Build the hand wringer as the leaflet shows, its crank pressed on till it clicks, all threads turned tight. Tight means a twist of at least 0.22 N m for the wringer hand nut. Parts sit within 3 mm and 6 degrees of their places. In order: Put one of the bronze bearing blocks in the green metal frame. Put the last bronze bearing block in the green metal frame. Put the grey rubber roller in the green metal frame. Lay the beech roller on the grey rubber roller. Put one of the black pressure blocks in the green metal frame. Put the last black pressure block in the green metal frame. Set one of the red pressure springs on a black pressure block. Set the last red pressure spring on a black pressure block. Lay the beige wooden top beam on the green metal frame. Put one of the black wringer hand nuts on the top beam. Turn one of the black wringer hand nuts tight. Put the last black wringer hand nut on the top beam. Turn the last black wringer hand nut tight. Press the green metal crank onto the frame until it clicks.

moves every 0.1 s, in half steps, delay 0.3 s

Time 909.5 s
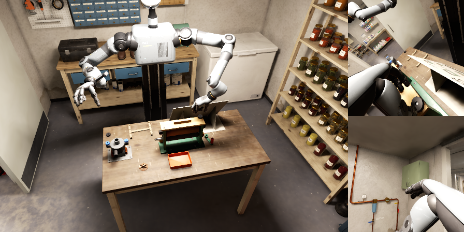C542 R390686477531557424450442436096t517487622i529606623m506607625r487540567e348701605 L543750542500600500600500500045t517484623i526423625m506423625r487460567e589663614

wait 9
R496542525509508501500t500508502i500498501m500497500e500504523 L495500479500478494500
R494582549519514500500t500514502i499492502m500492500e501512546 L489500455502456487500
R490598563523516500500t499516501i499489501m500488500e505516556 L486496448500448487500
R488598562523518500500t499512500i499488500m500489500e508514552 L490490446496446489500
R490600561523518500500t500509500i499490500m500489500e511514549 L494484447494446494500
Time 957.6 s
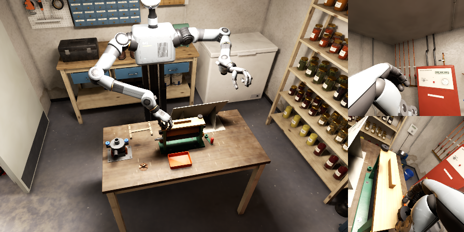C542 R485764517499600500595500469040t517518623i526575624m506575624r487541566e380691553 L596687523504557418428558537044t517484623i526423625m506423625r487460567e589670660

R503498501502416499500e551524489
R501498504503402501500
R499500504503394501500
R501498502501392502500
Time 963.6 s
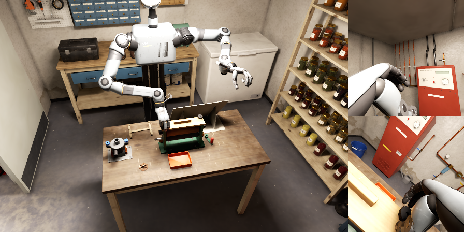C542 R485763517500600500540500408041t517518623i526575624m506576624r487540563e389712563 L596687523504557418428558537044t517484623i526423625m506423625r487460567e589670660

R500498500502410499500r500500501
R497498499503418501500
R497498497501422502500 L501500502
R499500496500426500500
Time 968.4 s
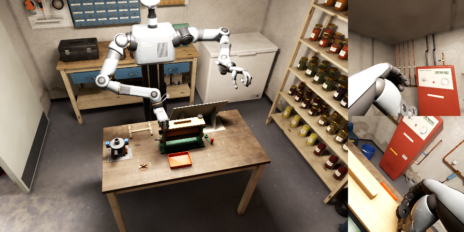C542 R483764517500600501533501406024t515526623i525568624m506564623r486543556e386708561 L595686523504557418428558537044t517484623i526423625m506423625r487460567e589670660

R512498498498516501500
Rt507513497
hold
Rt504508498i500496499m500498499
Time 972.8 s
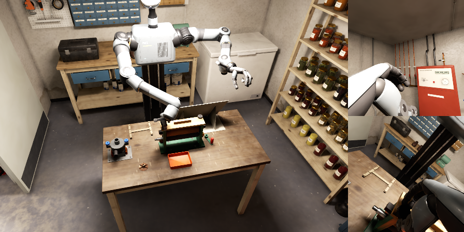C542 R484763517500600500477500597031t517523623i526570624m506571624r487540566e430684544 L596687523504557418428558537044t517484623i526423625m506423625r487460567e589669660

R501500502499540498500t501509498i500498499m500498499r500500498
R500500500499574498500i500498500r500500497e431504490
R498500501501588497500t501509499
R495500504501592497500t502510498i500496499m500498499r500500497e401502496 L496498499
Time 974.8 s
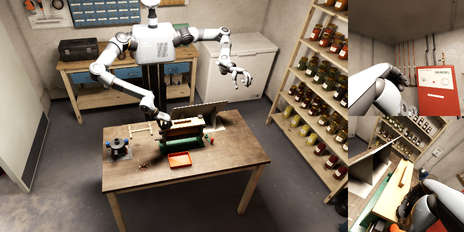C542 R484763516500600500600500505023t515526623i525567624m506564623r486542557e385680546 L596687523504558418428558537044t517484623i526423625m506423625r487460567e589669660

R507500508500548500500e475544526
R509500507499566498500e473564537
R509500507499554496500
R509500507499526498500
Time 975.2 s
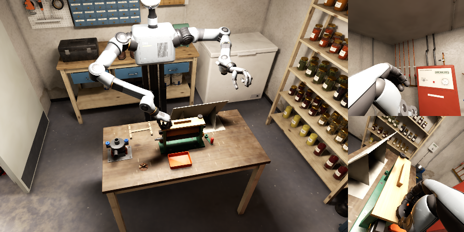C542 R484764516499600500600501492022t514527623i525566624m506563623r486543557e384681547 L596687523504558418428558537044t517484623i526423625m506423625r487460567e589669660

hold
hold
R511500507499508498500t512546476
R511500507499542498500
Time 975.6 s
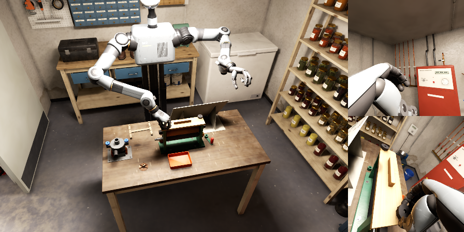C542 R484764516499600500593501463022t514527623i525566624m506563623r486543556e380690552 L595686523504557418428558537044t517484623i526423625m506423625r487460567e589669660

R511500507499576498500
R512498504499564496500
R512498504
R512498504499504498500
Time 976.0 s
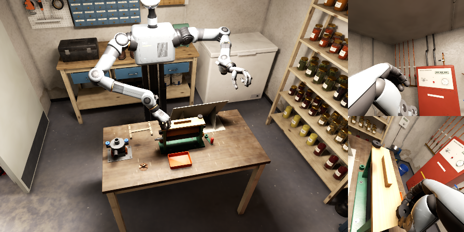C542 R484764516499600500583501445022t515527623i525567624m506563623r486543556e380694555 L595687523504557418428558537044t517484623i526423625m506423625r487460567e589669660

hold
R512498504500504500500
R514500504500540500500
R513500502499578498500e547556520
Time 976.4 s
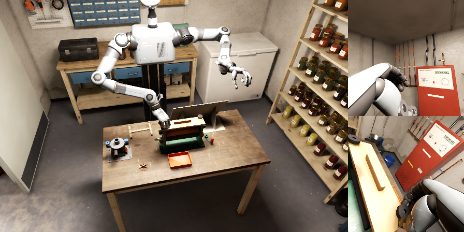C542 R484764517500600500570500428022t515527623i525567624m506563623r486543556e381702559 L595686523504557418428558537044t517484623i526423625m506423625r487460567e589669660

R513498502497564497500
R513498502497528499500
Rt513546476
hold
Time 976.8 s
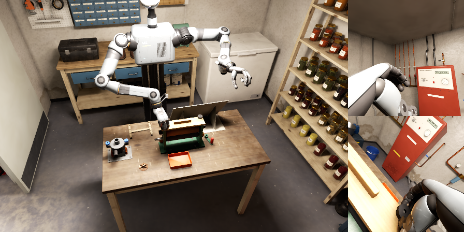C542 R484764517500600501541501409022t514527623i525567624m506563623r486543556e385708561 L595686523504557418428558537044t517484623i526423625m506423625r487460567e589669660

R513498502499502498500
R515498501499524498500
R515498499499546498500
R515498499497538499500
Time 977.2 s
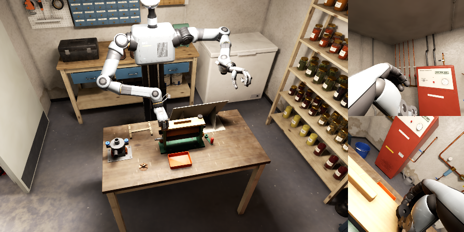C542 R484764517500600500535500406022t515527623i525567624m506563623r486543556e387710562 L595686523504557418428558537044t517484623i526423625m506423625r487460567e589669660

R515498499498516501500
hold
hold
R515498499499526498500e530510500
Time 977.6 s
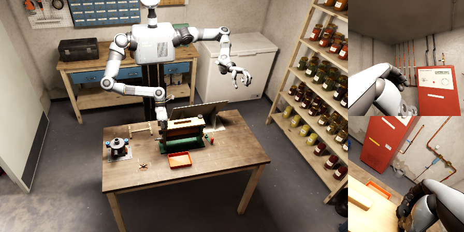C542 R484764517500600500512500401022t515527623i525567624m506563623r486543556e393714564 L595686524504557418428558537044t517484623i526423625m506423625r487460567e589669660

R514498497499550498500e550520504
R514498497497538499500
R514498497498516501500
Rt515546476m500481491
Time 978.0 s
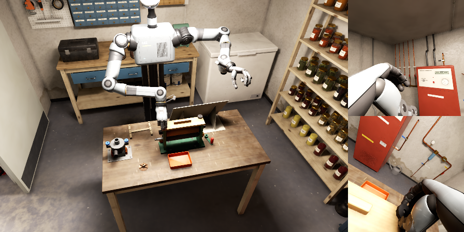C542 R484764517500600501500501400022t515527623i525567624m506563623r486543556e395715564 L595686523504557418428558537044t517484623i526423625m506423625r487460567e589669660

hold
Rt512536486i498482494m500485494
R514498497497498499500t504513497i499494498m500495498
R514498497497496499500t499500500i500501500m500501500
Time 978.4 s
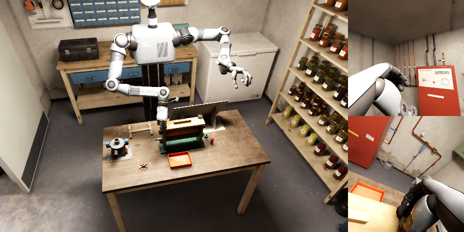C542 R484764517499600501488501401022t514527623i525566624m506564623r486543556e400717565 L595686524504557418428558537044t517484623i526423625m506423625r487460567e589669660

R514500497499496498500t499499500m500501500
R515500499500496500500t500499500i500502500m500502500
R511500500500494500500t501499499i500503500m500502499
R506498500500488500500t502496499i501506500m500505499r500499502 L501500497
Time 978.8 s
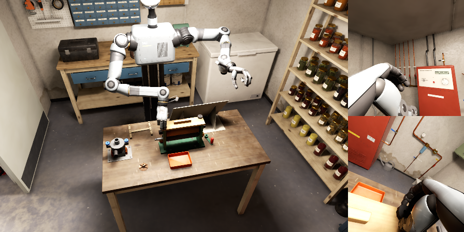C542 R484763517500600500490500401025t512525623i525567624m506565624r486543556e399717565 L596686523504557418428558537044t517484623i526423625m506423625r487460567e589669660

R504498501500456500500t504493500i501508500m500508500r500499505
R501500504500422500500t505494500i500505500m500509500r500499505e431460486
R495500504500404500500t503498501i500502500m500504501r500499505
R493500505500400500500m500500501r500499505 L496500499
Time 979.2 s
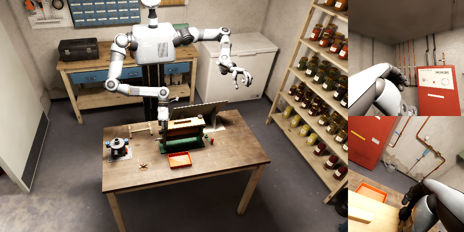C542 R486763516500600500498500400034t513521623i526572624m506571623r486543557e399716564 L596687523504557418428558537044t517484623i526423625m506423625r487460567e589669660

R495500504500398500500t500502500r500499504e445426469
R497500503501400502500r500499503
R499498503501404502500t500501500
R498498501502410499500
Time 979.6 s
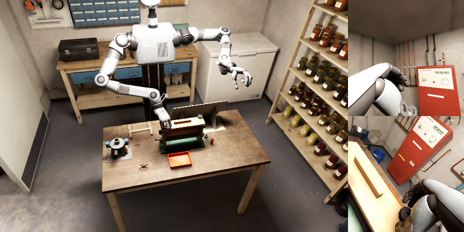C542 R485764518500600500563500422042t517517624i526575624m506576625r487541564e385707560 L596687523504557418428558537044t517484623i526423625m506423625r487460567e589669660

R497498499502416499500
R495498498500424500500
R497498499500426500500 L501498502
R497500499501420502500
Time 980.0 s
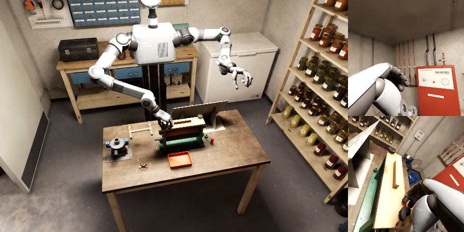C542 R485764518499600500598500480041t517518623i526575624m506575625r487540566e381688551 L596687523504557418428558537044t517484623i526423625m506423625r487460567e589669660

R499498503503414501500 L501500502
R501496502504436499500
R501498502502470499500
hold
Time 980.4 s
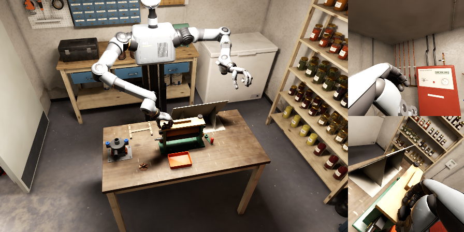C542 R484764518500600499593501536041t517518623i526575624m506575625r487540566e389680545 L596687523504557418428558537044t517484623i526423625m506423625r487460567e589669660

hold
hold
hold
hold
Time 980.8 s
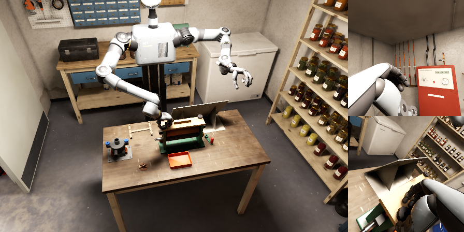C542 R484763518500600500584500555041t517518624i526575624m506575625r487540566e395683544 L596687523504557418428558537044t517484623i526423625m506423625r487460567e589669660

R499500498
R497500499
R497500499
hold
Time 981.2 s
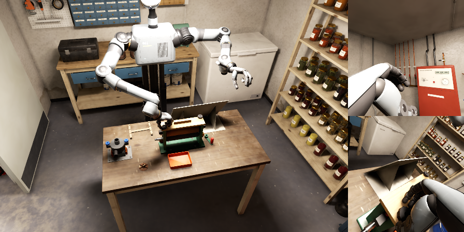C542 R484763518500600500584500555041t517518624i526575624m506575625r487540566e395683544 L596687523504557418428558537044t517484623i526423625m506423625r487460567e589669660

hold
R500500500500502500500t500504500i500497500m500496500
R500500500500504500500t500505500i500496500m500495500
R500500500500506500500i500496500m500495500
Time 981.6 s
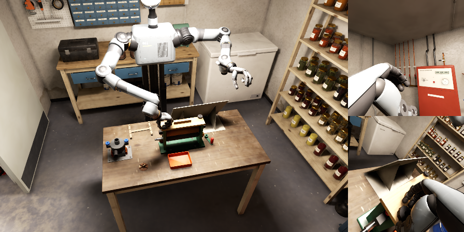C542 R484763518500600500584500555041t517518624i526575624m506575625r487540566e395683544 L596687523504557418428558537044t517484623i526423625m506423625r487460567e589669660

Rt500499500i500496500m500495500
R501500502500504500500t500499500i500496500m500495500
R501500502500504500500i500496500m500495500
R500500500500506500500i500496500m500495500
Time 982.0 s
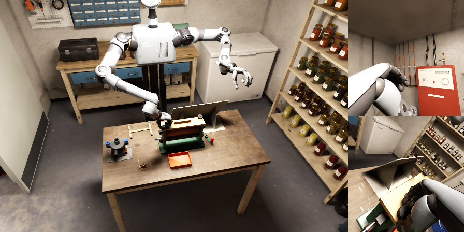C542 R484763518500600500585500552033t517521624i526571624m506570625r487540566e394682544 L596687523504557418428558537044t517484623i526423625m506423625r487460567e589669660

R500500500500506500500i500496500m500497500
R498500501500504500500i500496500m500500499
R498500501500508500500i500496500
R500500500500530500500i500496500
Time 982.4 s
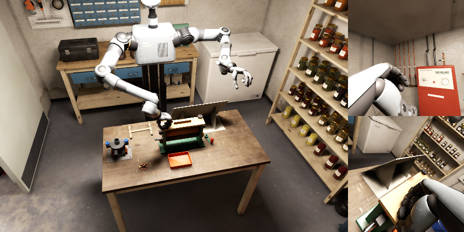C542 R484763518500600500587500549030t517520624i525567624m506565625r487540566e394682544 L596687523504557418428558537044t517484623i526423625m506423625r487460567e589669660

R499500498500548500500t501509499m500496499 L497500499
R500500500500536500500t502524494i499491497m500489496r500500498
R497500499499514498500t504535488i499485494m500483493r500500497
R499500498t505541483i498480492m500479490
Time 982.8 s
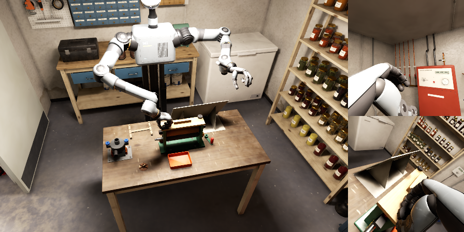C542 R484764518500600500594500535028t517520624i525563625m506566624r487540566e391682544 L596687523504557418428558537044t517484623i526423625m506423625r487460567e589669660

Rt507543479i498479490m500476488r500500497
R501498497500506500500t507543480r500500497
R501500496499528503500e493484498
R503500497498548501500i498480491r500500497 L501500502
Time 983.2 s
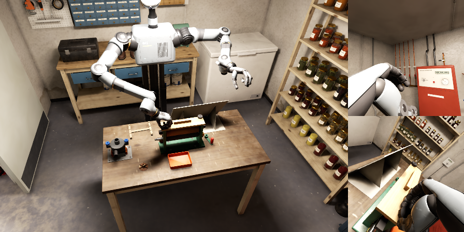C542 R484764518500600500597500525022t516525623i525561624m506565624r487540563e388681545 L596687523504557418428558537044t517484623i526423625m506423625r487460567e589669660

R503498497499536498500
R502498495 L499500498
R502498495500504500500t511543479i499482492r500501498
hold
